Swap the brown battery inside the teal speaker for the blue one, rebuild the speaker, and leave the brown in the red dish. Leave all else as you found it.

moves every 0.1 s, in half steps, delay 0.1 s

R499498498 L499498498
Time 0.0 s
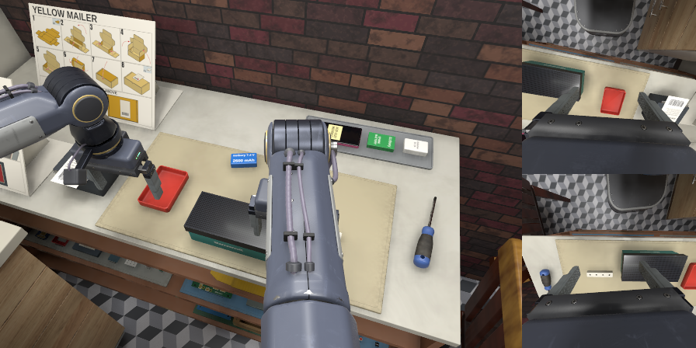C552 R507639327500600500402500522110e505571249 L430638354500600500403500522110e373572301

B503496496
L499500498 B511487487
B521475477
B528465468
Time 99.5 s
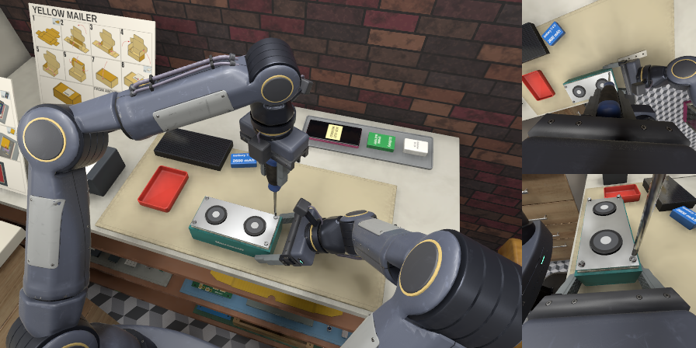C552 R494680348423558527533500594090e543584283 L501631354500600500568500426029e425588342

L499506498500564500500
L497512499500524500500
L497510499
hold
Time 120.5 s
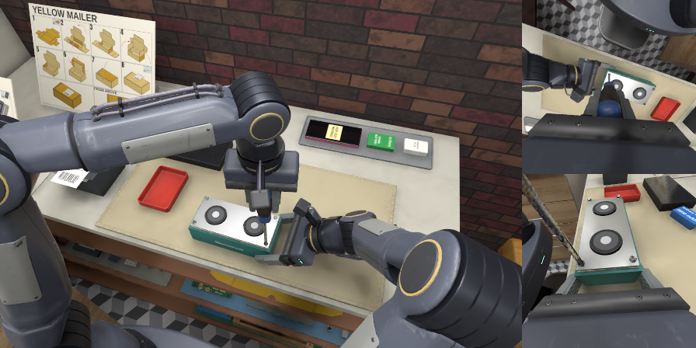C552 R494680347423558527533500594090e543584283 L496632338500600500400500499029e421572316

L497502499500388500500
L497502499500388500500
L496502498500386500500
L496500498500390500500
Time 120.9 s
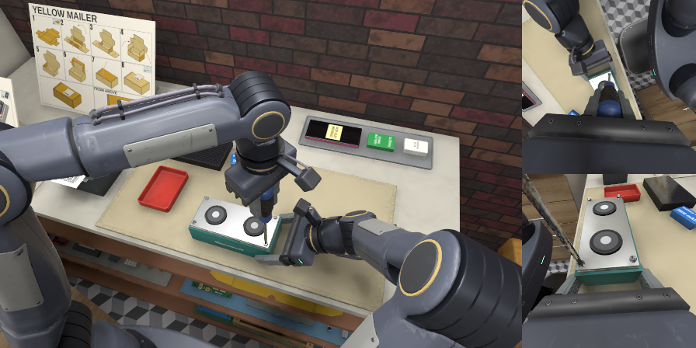C552 R494680347423558527533500594090e543584283 L496632339500600499442499418029e422570311

L496500498500390500500
L498500497500396500500
L498492497500436500500
L498486497500484500500
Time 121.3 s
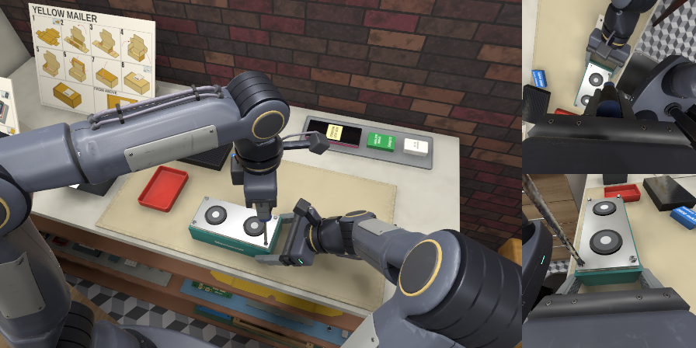C552 R494680347423558527533500594090e543584283 L495632339500600500515500401029e424569307

L499486498500542500500
L498494501502588499500
L498498501499608498500
L499498498500610500500
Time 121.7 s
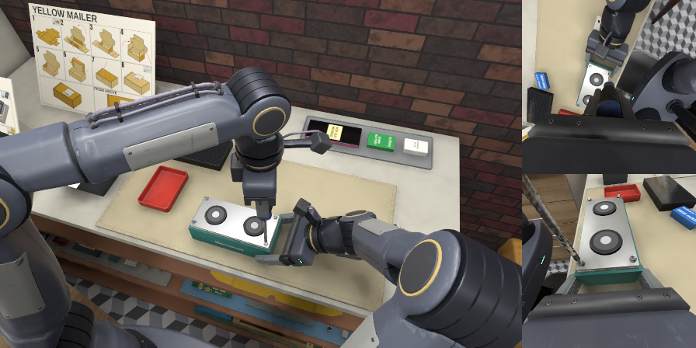C552 R494680347423558527533500594090e543584283 L496631339500600500485500401029e423570308

L501498497500612500500
L499498498500610500500
L499498498500610500500e491508526
L499498498500610500500
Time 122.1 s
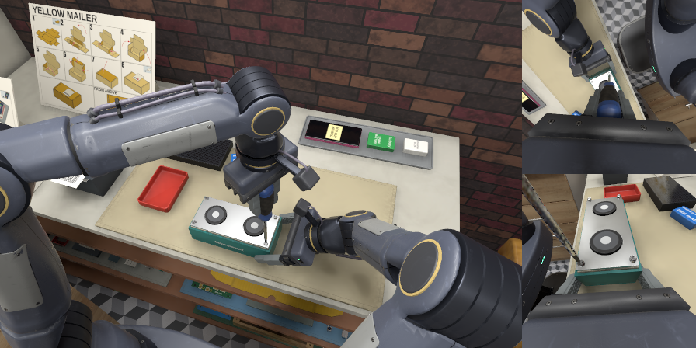C552 R494680347423558527533500594090e543584283 L496631339500600500411500454029e421571314

L499500498500608500500
L498500497500612500500
L498498497500610500500
L498498497500608500500
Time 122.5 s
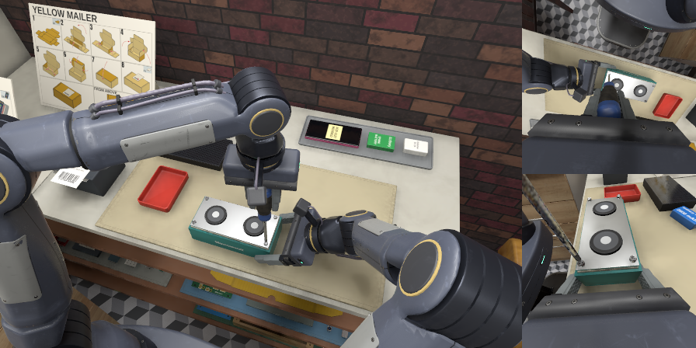C552 R494680347423558527533500595090e543584283 L496631338500600500407500536029e420572318

L499498498500608500500
L498500497500608500500
L498500497500610500500
L496498498500610500500
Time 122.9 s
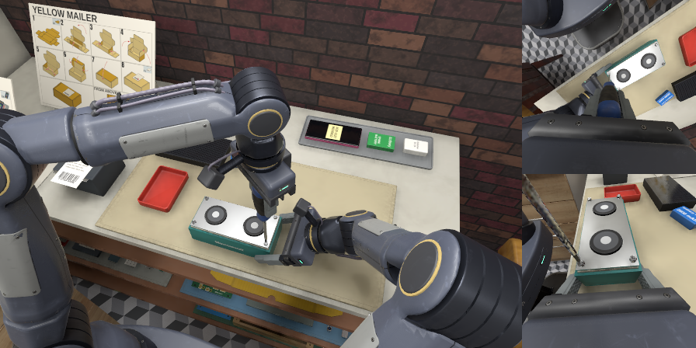C552 R494680347423558527533500595090e543584283 L496631338500600500463500593029e419574322

L497498499500610500500
L497498499500608500500
L498498497500610500500
L496498498502608499500
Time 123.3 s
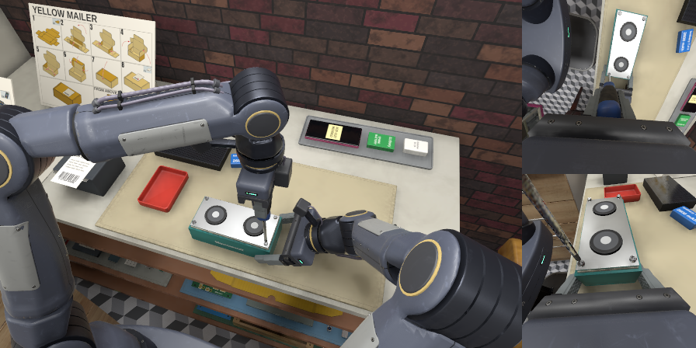C552 R494680347423558527533500595090e543584283 L496631338500600500544500590029e418576326

L496500498500612500500
L497500499500612500500e497516531
L497498499500612500500
L497498499500608500500
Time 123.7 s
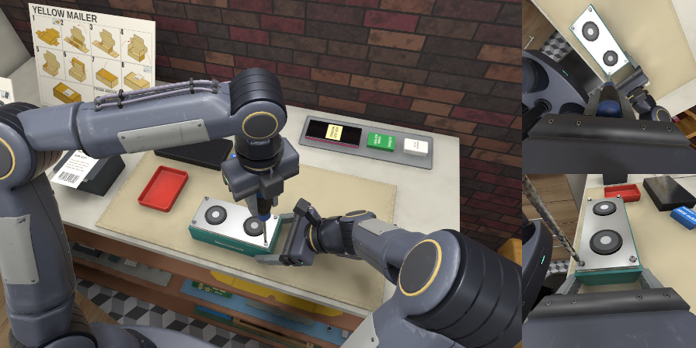C552 R494680347423558527533500594090e543584283 L495631338500600500596500526029e417579332

L499498498500608500500
L499498498500612500500
L497500499500610500500
L497500499500610500500
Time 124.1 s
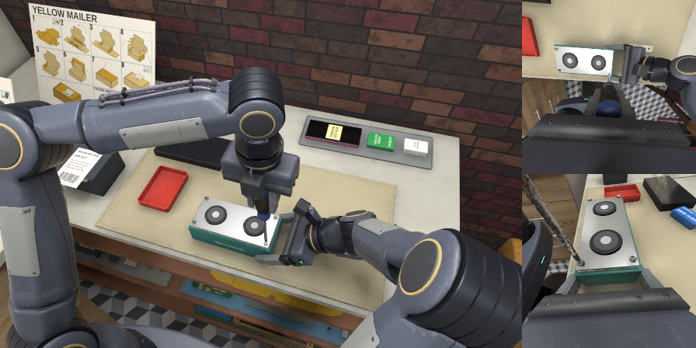C552 R494680347423558527533500594090e543584283 L495631338500600500590500456029e418581336

L500498500500610500500
L500500500500604500500
L499506498499564498500
L496512498499522498500
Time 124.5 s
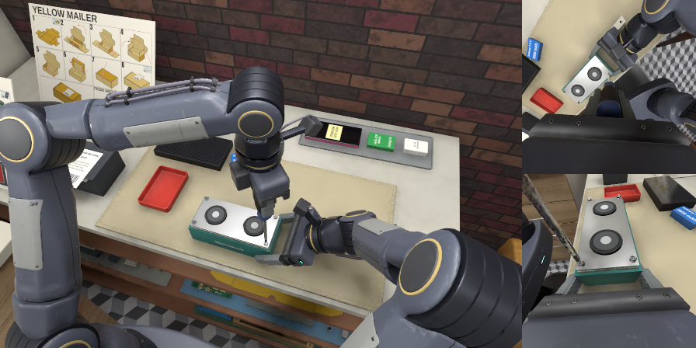C552 R494680348423558527533500595090e543584283 L495631339500600500523500403029e418586342

L498510497500504500500
L499504498
hold
hold
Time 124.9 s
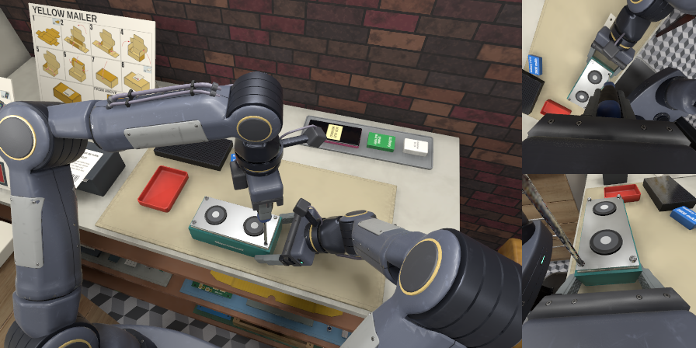C552 R494680347423558527533500595090e543584283 L495632338500600500519500402029e418586342

L499502498500452500500e499498496
L498502497500406500500
L498502497500390500500
L498502497500390500500
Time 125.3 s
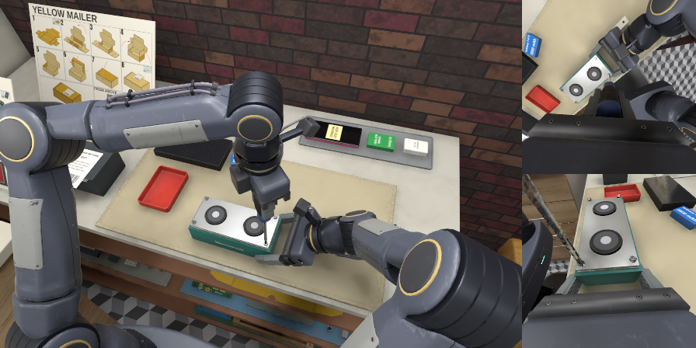C552 R494680347423558527533500594090e543584283 L495632338500600500559500419029e417584339

L498502497500386500500
L498502497500390500500
L501500497500390500500
L501500497498386501500
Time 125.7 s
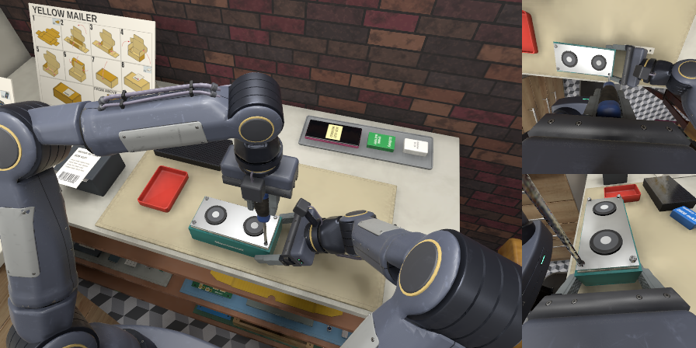C552 R494680347423558527533500594090e543584283 L495632338500600500600500490029e417579332

L499500498499388498500
L498500497499388498500
L501500497500390500500
L501500497500390500500
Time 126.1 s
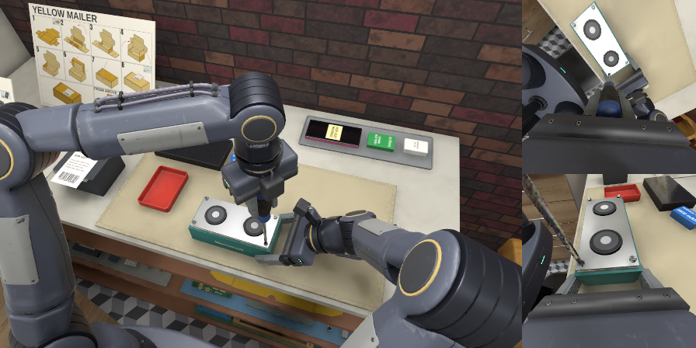C552 R494680347423558527533500594090e543584283 L495632338500600500580500560029e417577328

L501500497499390498500
L499500498499390498500
L501500497499390498500
L500500500499388498500
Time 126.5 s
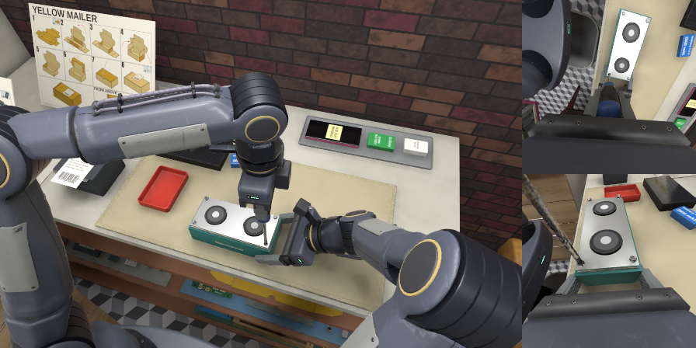C552 R494680347423558527533500594090e543584283 L496632338500600500499500600029e419574322

L500500500499388498500
L500500500499388498500
L499500498500388500500e505496489
L499500498500392500500
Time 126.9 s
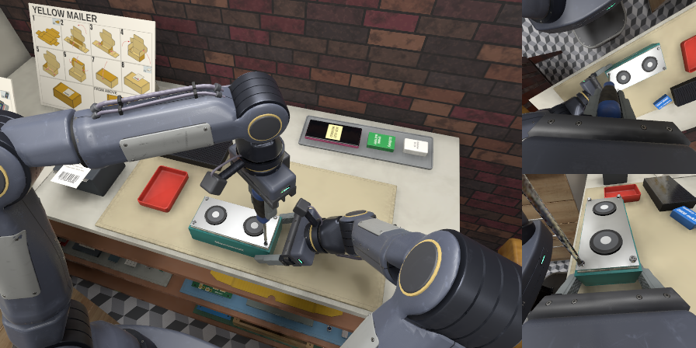C552 R494680347423558527533500595090e543584283 L496632338500600500431500573029e420573319

L499500498499390498500
L497500499499390498500
L497500499499392498500
L499500498500390500500
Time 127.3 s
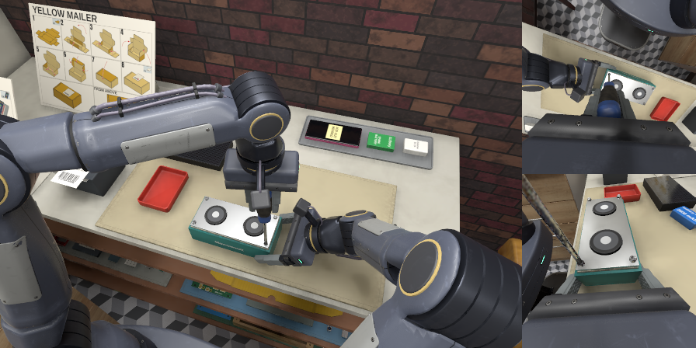C552 R494680347423558527533500595090e543584283 L496632338500600500400500499029e421572316

L499500498500388500500
L497500499500390500500
L497500499499392498500
L496500498499390498500
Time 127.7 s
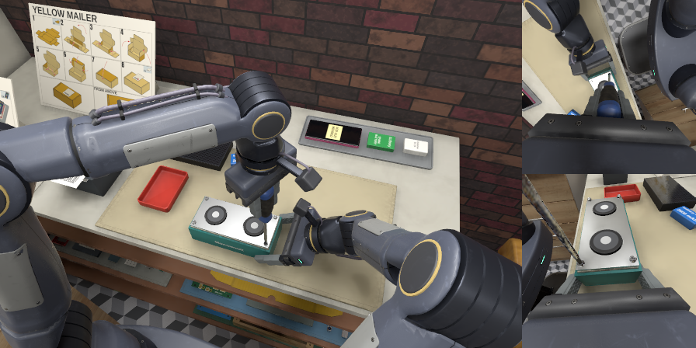C552 R494680347423558527533500595090e543584283 L496632339500600500434499424029e422570312

L498500497502388499500
L498498497500400500500
L499492498500436500500
L499484498500486500500
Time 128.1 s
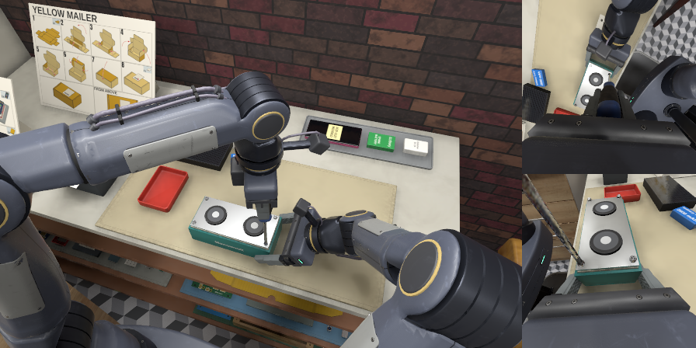C552 R494680347423558527533500595090e543584283 L495632338500600500510500401029e423569307

L497486499500542500500
L497494499500588500500
L500498500499608498500
L500498500500610500500
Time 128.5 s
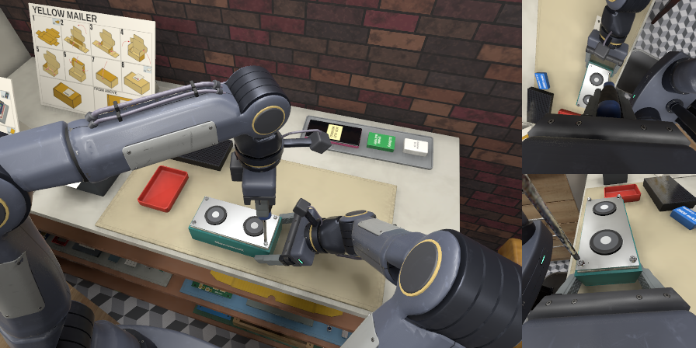C552 R494680347423558527533500595090e543584283 L495630338500600500485500401029e423570308

L499498498502608499500
L499500498502610499500
L499500498500610500500
L499498498500608500500
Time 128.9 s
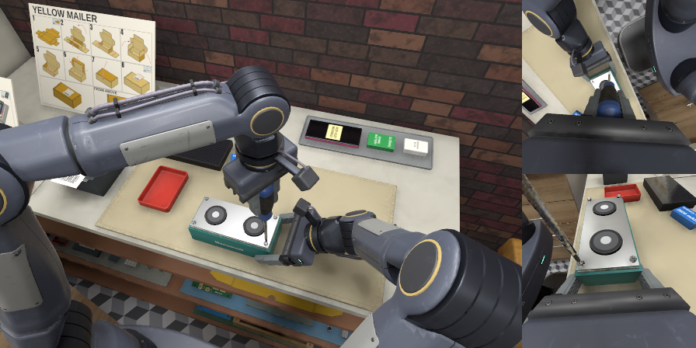C552 R494680347423558527533500595090e543584283 L496630339500600500416500446029e421571312

L498498497500610500500
L498498497500610500500
L498498497500612500500
L499498498500610500500
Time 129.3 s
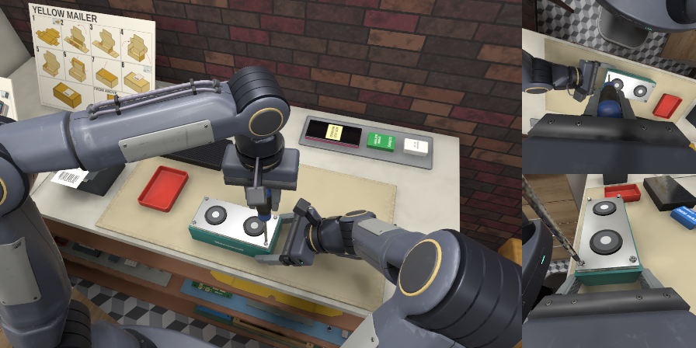C552 R494680347423558527533500595090e543584283 L496630338500600500403500525029e420572316

L498500497500608500500
L498500497500608500500e495510525
L498498497500608500500
L497498499500612500500
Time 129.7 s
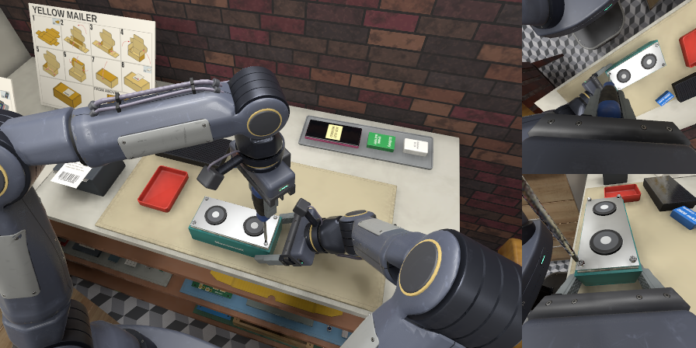C552 R494680347423558527533500595090e543584283 L496630338500600499463501593029e419574322

L497498499502610499500
L498498497502610499500
L498498497500608500500
L497500499500610500500
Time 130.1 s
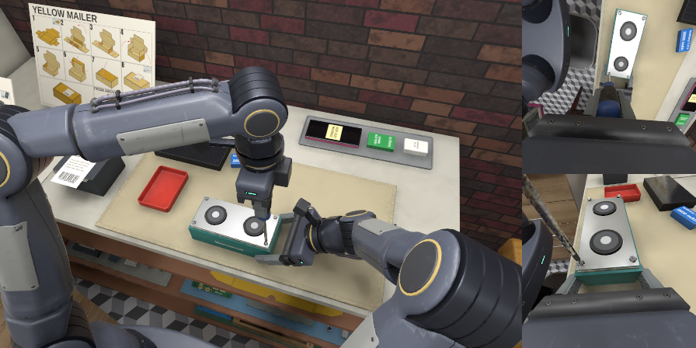C552 R494680347423558527533500595090e543584283 L496630338500600500544500590029e418576326

L497500499500612500500
L496498498502610499500
L497498499502610499500
L497498499500612500500e499518530
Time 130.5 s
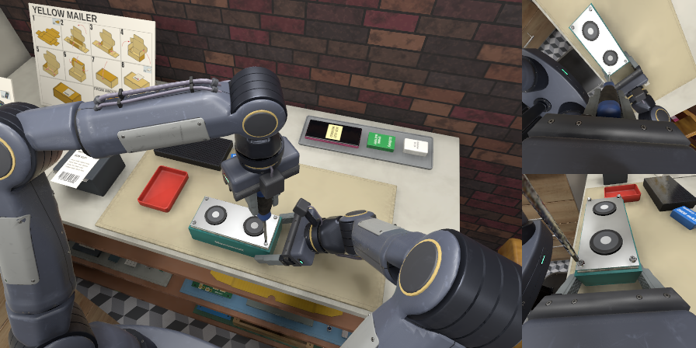C552 R494680347423558527533500595090e543584283 L495630338500600500596500528029e417578330

L497498499500612500500
L497498499500608500500
L499500498500610500500
L498500501500610500500
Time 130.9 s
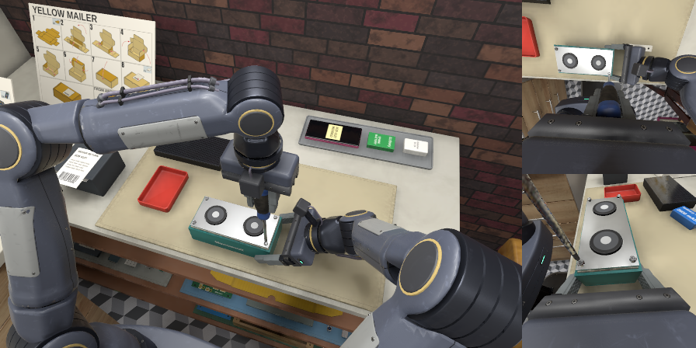C552 R494680347423558527533500595090e543584283 L495630338500600500584500446029e418582337

L498498501500610500500
L499500498500602500500
L499506498500564500500
L497512499500524500500
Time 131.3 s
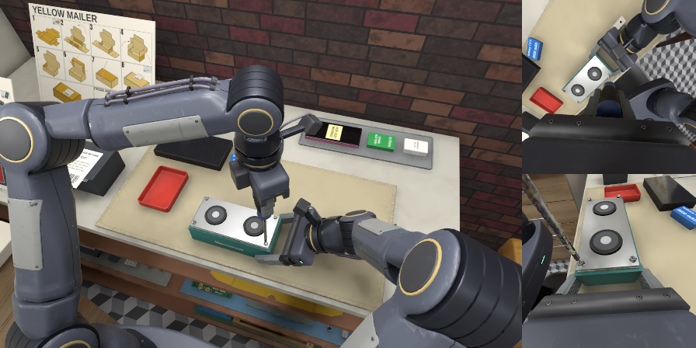C552 R494680347423558527533500595090e543584283 L495631338500600500524500403029e418586341

L498510497
hold
L499500498500500500500
hold
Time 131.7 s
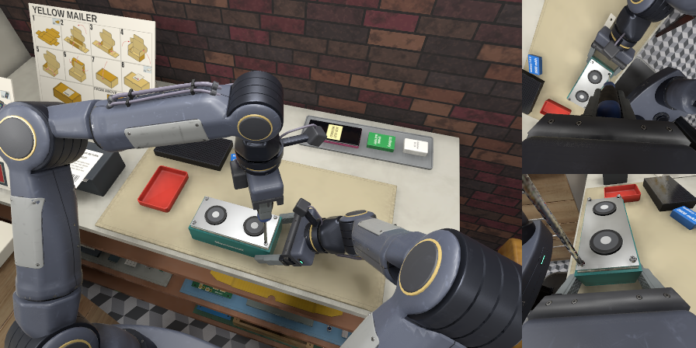C552 R494680347423558527533500595090e543584283 L495632338500600500519500402029e418586342

L499500498500492500500
L498500497500454500500e497496495
L498500497500416500500
L498500497500398500500
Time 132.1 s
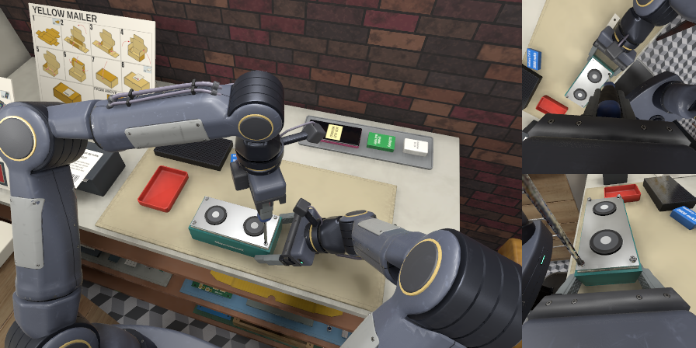C552 R494680347423558527533500595090e543584283 L495632338500600500534500406029e418586341

L498500497500396500500
L498500497500396500500
L498500497500394500500
L498500497500392500500
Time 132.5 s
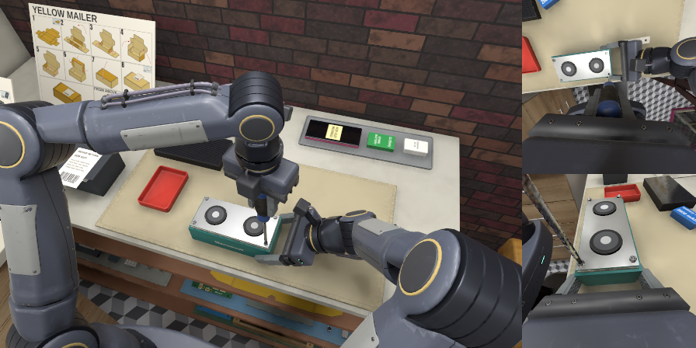C552 R494680347423558527533500595090e543584283 L495632338500600500594500466029e417580334

L499500498500394500500
L501500497500396500500
L501500497500396500500
L499500498499394498500
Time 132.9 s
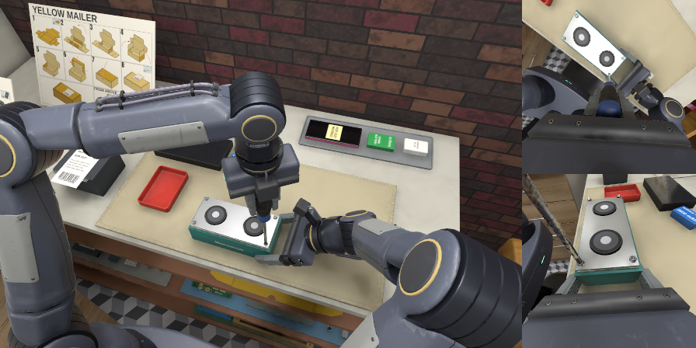C552 R494680347423558527533500595090e543584283 L495632338500600500593500536029e418578330

L499500498499392498500
L501500497500394500500
L501500497500394500500
L499500498499394498500e502496489
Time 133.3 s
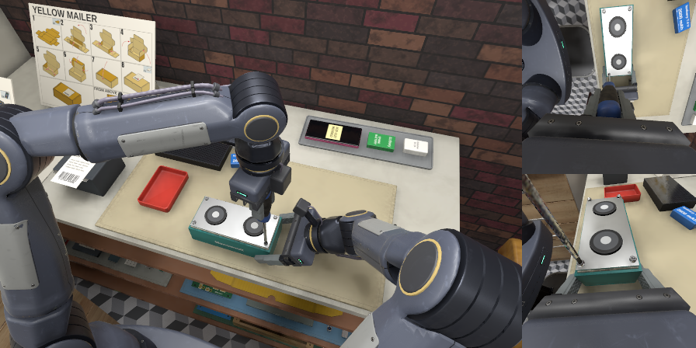C552 R494680347423558527533500595090e543584283 L496632338500600500540500592029e418575325

L500500500499394498500
L500498500499396498500
L500498500499392498500
L499498498500394500500
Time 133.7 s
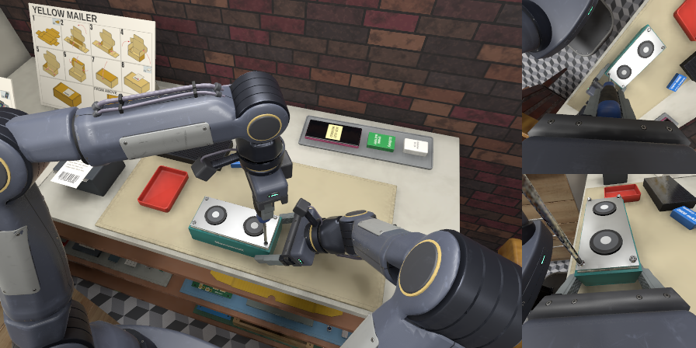C552 R494680347423558527533500595090e543584283 L496632338500600500461500592029e419574321

L499498498500394500500
L497498499499394498500
L497498499499396498500
L497498499500396500500
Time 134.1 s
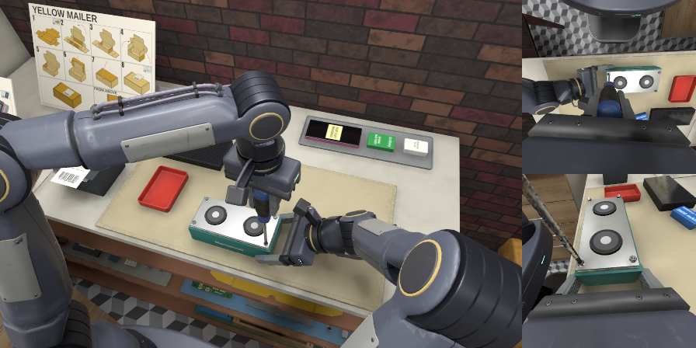C552 R494680347423558527533500595090e543584283 L496632338500600499403500526029e420572316

L499498498500396500500
L497498499500394500500
L497498499500402500500
L497488499500440500500
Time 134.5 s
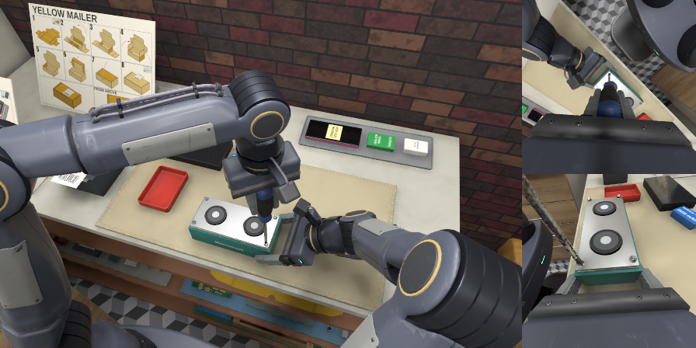C552 R494680347423558527533500595090e543584283 L496632339500600499414500449029e422571312

L496478498502480499500
L497474499
L499476498500500500500
L499486498
